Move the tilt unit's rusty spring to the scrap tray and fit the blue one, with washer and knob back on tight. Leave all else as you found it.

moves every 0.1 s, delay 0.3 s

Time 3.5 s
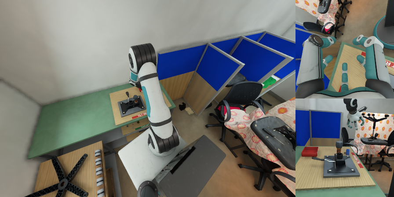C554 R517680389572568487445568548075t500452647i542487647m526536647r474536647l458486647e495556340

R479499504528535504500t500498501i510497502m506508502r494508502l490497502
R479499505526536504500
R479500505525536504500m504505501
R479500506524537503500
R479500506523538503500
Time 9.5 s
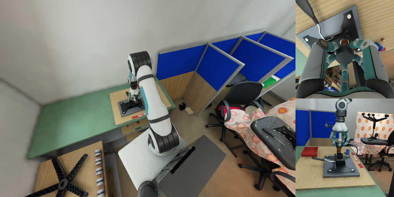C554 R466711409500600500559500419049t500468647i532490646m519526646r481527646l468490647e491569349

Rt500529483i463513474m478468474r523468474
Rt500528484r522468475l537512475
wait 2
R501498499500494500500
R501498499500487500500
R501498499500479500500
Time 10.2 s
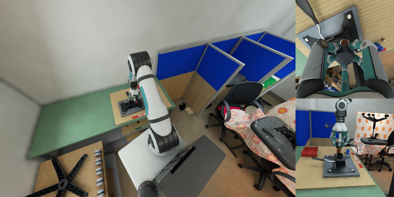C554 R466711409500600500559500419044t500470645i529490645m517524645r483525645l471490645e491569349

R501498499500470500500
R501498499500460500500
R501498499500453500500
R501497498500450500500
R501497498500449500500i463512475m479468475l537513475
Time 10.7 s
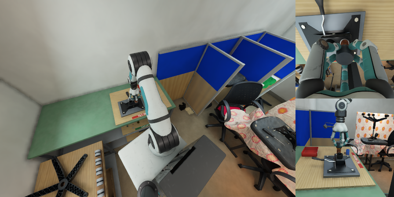C554 R466711409500600500590500456044t500470645i529491645m517525645r482524645l471490645e491569349

R501497498500449500500
R501497498500450500500
R502497499500450500500
R502497499500449500500
R501497499500449500500
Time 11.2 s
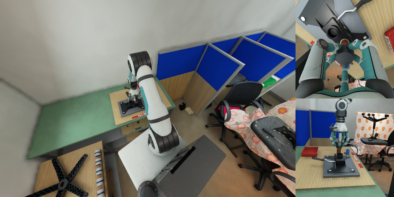C554 R466711409500600500588500548044t500470645i529490645m517524645r483525645l471490645e491569349

R501497499500449500500
R502497498500449500500
R502497499500449500500
R502497499500449500500
R502497499500449500500
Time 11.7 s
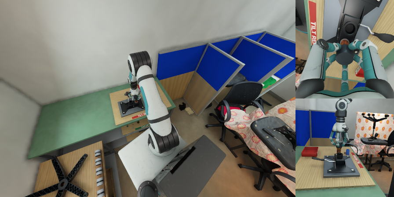C554 R466711409500600500509500600044t500470645i529490645m518525645r483525645l471491645e491569349

R502497499500450499500
R502497499500450499500
R502497499500449500500
R502497499500449500500
R502497499500449500500i463513475r521467475
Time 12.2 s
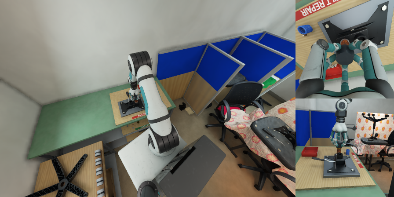C554 R467711409500600500423500564044t500470645i529490645m517525645r483525645l471491645e491569349

R502497499500449500500
R502496499500449500500
R501496499500449500500
R501496499500449500500
R501496499501449500500
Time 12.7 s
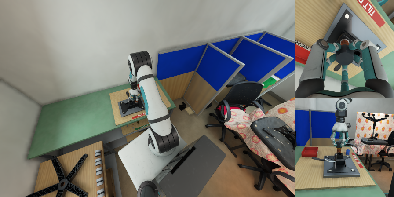C554 R467711409500600500404500472044t500470645i529491645m517525645r482525645l471490645e491569349

R501496499501450500500
R501496499500450500500m480467475l537514474
R501496499500449500500
R501496499500452500500
R501496499500471500500
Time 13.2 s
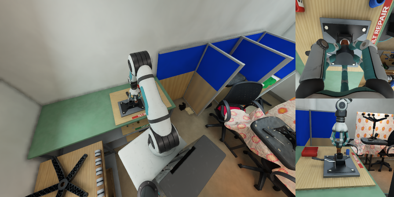C554 R466711409500600500469500405044t500470645i529491645m517525645r482524645l471490645e491569349

R501496499501490500500
hold
hold
R501496499500501500500t500522489i471510483m484474483r517474483l529511482
Rt500508497i489504496m494490496r506490496l511504496
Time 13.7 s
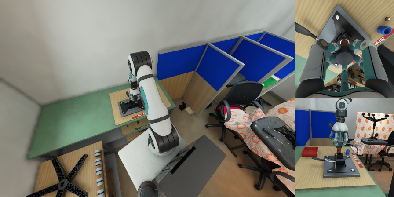C554 R466711409500600500514500401044t500470645i529491645m517524645r482524645l471490645e491569349

Rt500499500i500500501m500500501r500500501l500500501
R501497499500501500500i501500500m500501500r500501500l499500500
R501498499500503500500t500500499m500500499r500500499
R501498499500507500500t500500499m500500499r500500499
R501498499500524500500t500498499i502500499m501502499r499501499l499500499
R501499499500542500500t500497499i504499499m503504499r498503499l497499499
R501499499500550500500t500497500m502503500r497503500
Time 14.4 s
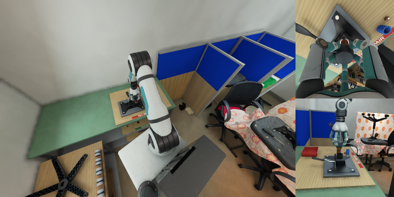C554 R466710409500600500511500401049t500467646i531489646m518526646r481527646l468489646e491568349

R501500500500551500500t500499500i502499500r498502500
R500500500500551500500t500499501i501500501m501501501r499501501l499499501
R500499499500551500500t500498501i502500501m502502501r499501501l498499501
R501499499500551500500t500497501m502502501r499502501
R501499499500551500500t500498501i502499501l498500501
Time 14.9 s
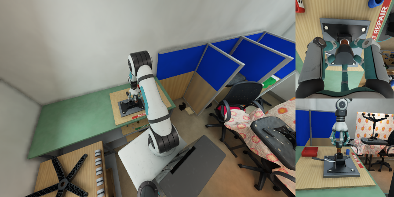C554 R466710409500600500435500424056t500464645i534489645m520529645r479530645l465489645e491569349

R501499500500551500500
R500499500500551500500
R501499499500551500500t500499500r499501500
R501499499500551500500i501500500
R501499499500551500500
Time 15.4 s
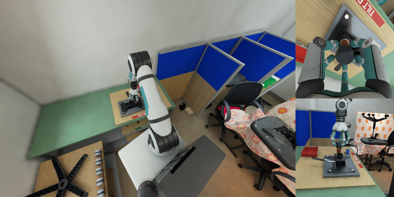C554 R466710409500600500401500512061t500461646i537488646m522531646r478531646l463488647e491569349

R500499499500551500500
R500499499500551500500m501501500
R501500500500551500500
R501500500500551500500
R501499499500551500500
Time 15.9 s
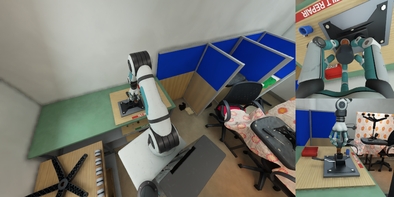C554 R466710409500600500455500589063t500460646i538488647m522531646r477532646l463488647e491569349

R501499499501551500500
R501499499501551500500
R501499499500551501500
R501499499500551501500
R501499500500551500500
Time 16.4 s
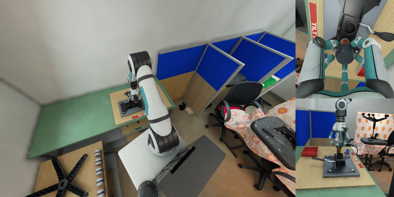C554 R466711409501600500549500587064t500460646i538488647m523532646r477532646l463488647e491569349

R500499500500551500500
R500499499500551500500
R501499499500551500500
R501499499500551500500
R501499499500551500500
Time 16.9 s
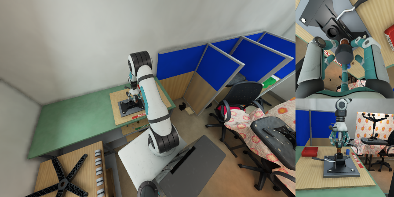C554 R466711409500600500600500508064t500460646i538488647m523532646r477532646l463488647e491569349

R500499499500551500500
R500499499500538500500
R501500499500516500500
hold
R501499500500500500500
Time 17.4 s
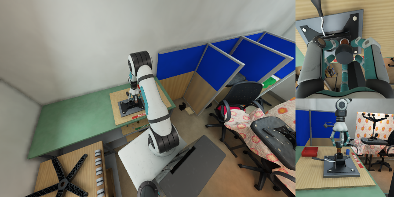C554 R466710409500600500564500423064t500460646i538488647m523532646r477532646l463488647e491569349

hold
Rl501500500
Rt500503500i496501500m498498500r502497500l504501500
Rt500507500i493502500m496495500r504495500l505501500
R501499499501499500500t500510500m495492500r505492500l505502500
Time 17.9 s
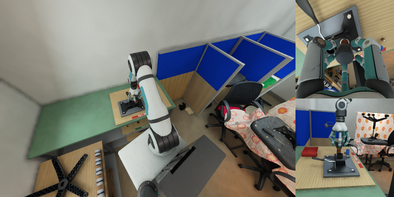C554 R466711409500600500558500419064t500460646i538488647m523532646r477532646l463488647e491569350

Rt500504500i495502500m498496500r502497500l505502500
R500499499500497500500t500502500i495502500m498496500r502496500l505502500
R501499499500495500500t500507498i491503497m495494497r505493497l509503497
R501499499500482500500t500519491i476507487m485480488r515480488l524508487
R501499499500463500500t500528484i463511475m478470476r523470476l536512475
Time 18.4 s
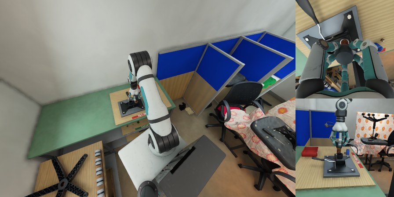C554 R466711409500600500560500420050t500467647i531490647m519526646r481527646l469490647e491569349

R501499499500453500500i464511477m480471478r522471478l535512477
R501498499500450500500m480471479
R501498499500449500500t500528484i463511475m479469476r522469475l536513475
R501498499500449500500m479468476r523468475
R501498499500449500500l537514475
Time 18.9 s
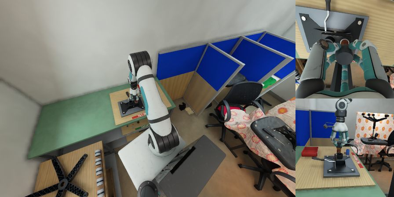C554 R466711409500600500597500475044t500470645i529491646m517525645r482525645l471490646e491569349

R501498499500449500500
R501497499500449500500
R501497499500449500500
R501497499500449500500
R501497499500449500500i463512475r522468476l536513476
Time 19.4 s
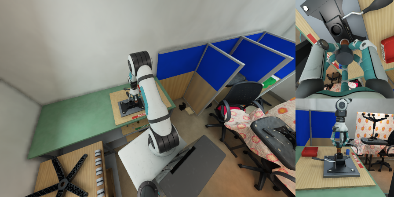C554 R466711409500600500575500566044t500470645i529491646m518525645r483525645l471490646e491569349

R501497499500449500500
R501497499500449500500
R501497499500449500500
R501497499500449499500
R501497499500449500500
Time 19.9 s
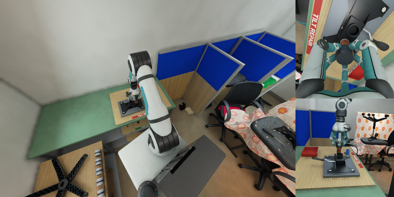C554 R466711409500600500487500599044t500470645i529491646m517525645r483525645l471490646e491569349

R501497499500449500500
R501497499500449500500
R501497499500449500500
R501497499500449500500t500527485m480468477r521468476l535514476
R501497499501449500500
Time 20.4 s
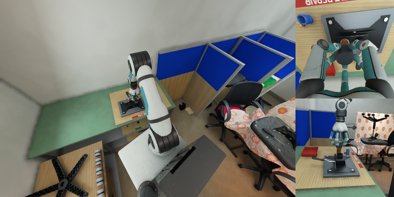C554 R466711409500600500410500545044t500470645i529491646m517525645r482525645l471490646e491569349

R501497499501449500500
R501497499500449500500
R501497499500449500500
R501497499500449500500
R501497499500449500500
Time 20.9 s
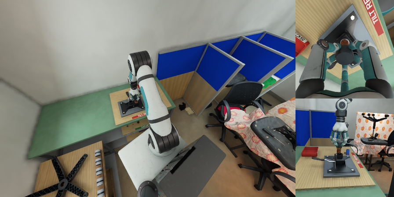C554 R466711409500600500413500451044t500470645i529491646m517525645r482525645l471490646e491569349

R501497499500449500500
R501497499500449500500
R501497499500456500500
R501497499500475500500
hold
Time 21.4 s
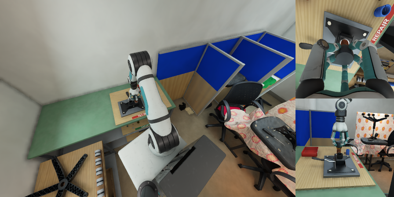C554 R466711409500600500492500400044t500470645i529491646m517525645r482525645l471490646e491569349

R501497499500499501500
hold
hold
Rt500518491i474508486m487477487r515478487l524511487
Rt500505499i493502498m497494498r504494498l506503498
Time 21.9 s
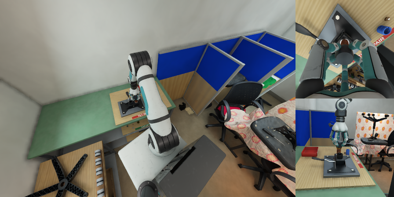C554 R466711409500600500514500401044t500470645i529491646m517525645r482525645l471490646e491569349

R501497499500501500500t500499500i500500501m500500501r500500501l500500501
Ri500500499m500501500r500500499l500500499
R501498499500502500500t500500499i500500499m500500499r500500499l500500499
R501498499500507500500t500500499i500500499m500500499r500500499l500500499
R501498499500524500500t500497499i503499499m502502499r498502499l498499499
R501499499500541500500t500494500i506498500m504505500r496505500l495498500
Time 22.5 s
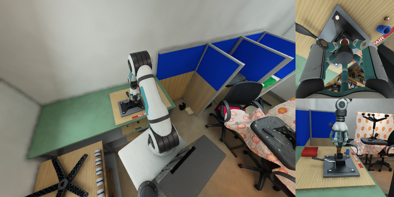C554 R466710409500600500512500401049t500468646i531490646m519526646r481527646l468490646e491568349

R500500499500549500500t500493500r495505500l495498500
R500500499500551500500t500496501m503504501r497503501
R501499499500552500500
R501499499500551500500
R501499499500551500500
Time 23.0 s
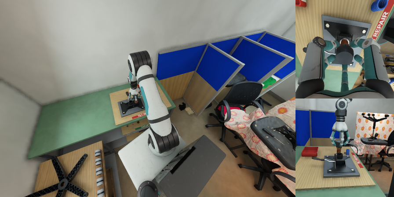C554 R466710409500600500443500418062t500461646i536488646m522531646r477532646l464488646e491568349

R501499499500551500500
R501499500500551500500
R500499500500551500500
R500500499500551500500
R501500499500551500500
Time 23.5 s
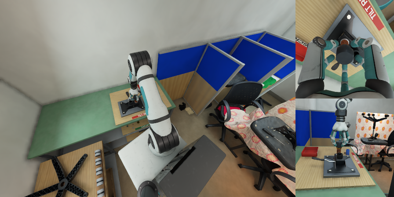C554 R466710409500600500400500502063t500461646i537488646m523532646r476532646l463488646e491568349

R501499499500551500500
R501499500500551500500
R501499499500551500500
R501499499500551500500
R501499499500551500500
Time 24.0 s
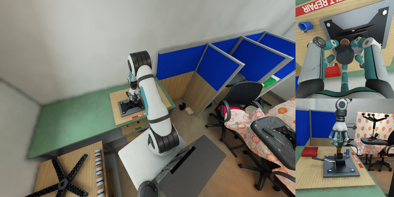C554 R466710409500600500446500584063t500461646i537488646m523532646r476532646l463488646e491569349

R501499500500551500500
R501499500501551500500
R501499499501551500500
R500499499500551501500
R500499499500551501500
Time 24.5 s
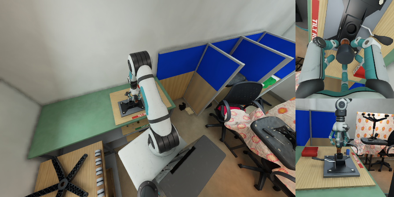C554 R466710409501600500540500592063t500461646i537488646m523532646r476532646l463488646e491569349

R501500499500551500500
R501500499500551500500
R501499499500551500500
R501499499500551500500
R501499500500551500500
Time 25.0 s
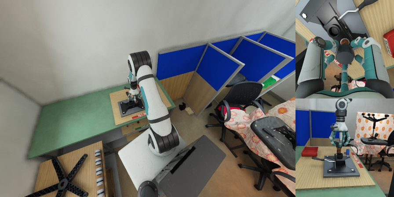C554 R466710409500600500598500518063t500461646i537488646m523532646r476532646l463488646e491569349

R501499500500551500500
R500499499500551500500
R500499499500538500500
R501499499500516500500
hold
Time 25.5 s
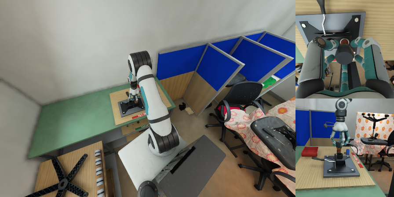C554 R466710409500600500570500428063t500461646i537488646m523532646r476532646l463488646e491569349

hold
Rl499500500
Rt500503500i498501500m498498500r502497500l502501500
Rt500507500i494502500m496495500r504494500l506502500
Rt500510500i491503500m494492500r506492500l509503500
R500499499500499500500t500504499i495502499m497495499r504495499l505502499
R500499499500496500500t500513494i482506492m489485492r511485492l518506492
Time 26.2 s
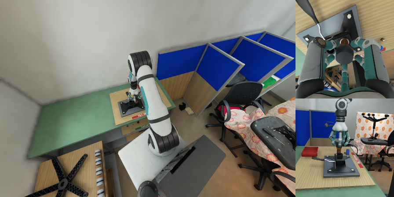C554 R466710409500600500559500419058t500464646i535488646m521530646r478530647l465488646e491569349

R501499499500491500500t500523487i469510481m482474482r519474481l531510482
R501499499501475500500t500529483i461512474m478469475r523468474l537513475
R501498499501458500500t500528484i462511475
R501498499500450500500r522469476
R501497499500449500500
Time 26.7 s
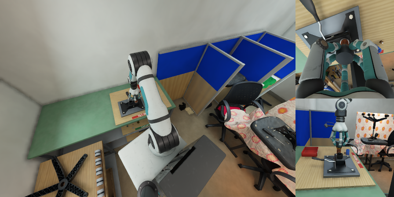C554 R466711409500600500574500432044t500470645i530491645m517524645r482524645l471490645e491569349

R501497499500449500500m479470477
R501497499500449500500
R501497499500449500500
R501497499500449500500
R501497499500449500500
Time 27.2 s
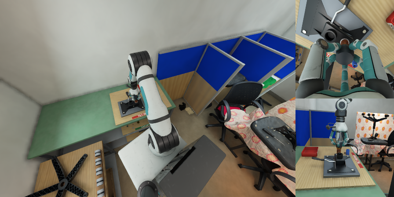C554 R466711409500600500598500522044t500470645i530491645m517524645r483524645l471490645e491569349

R501497499500449500500
R501497499500449500500
R501497499500449500500t500527485i462509475r521469476
R501497499500449500500
R501497499500449500500
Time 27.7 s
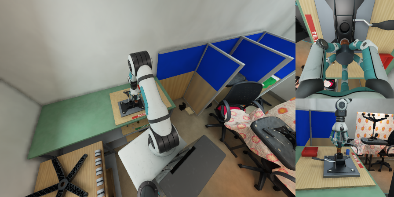C554 R466711409500600500536500593044t500470645i530491645m517524645r483524645l471490645e491569349

R501497499500449500500
R501497499500449500500
R501497499500449500500
R501497499500449500500
R501497499500449500500
